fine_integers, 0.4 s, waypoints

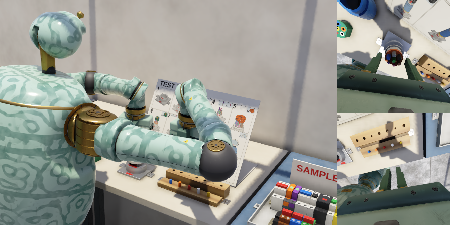R 359 -299 154, 0 0 -100, 21 -98 0, 15. L 378 -31 92, 1 0 -100, 51 -86 0, 63. Base. Camera -456 -1060 748, 64 67 -37, 73 -69 2
35899,-29925,15359,31231,3322,-45,1520,37755,-3058,9159,-30250,-8379,-109,6348,0,0,0

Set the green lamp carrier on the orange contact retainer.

35863,-29928,15377,31215,3328,1,1520,37692,-3102,14186,-30212,-8422,-100,6348,-3,25,-5
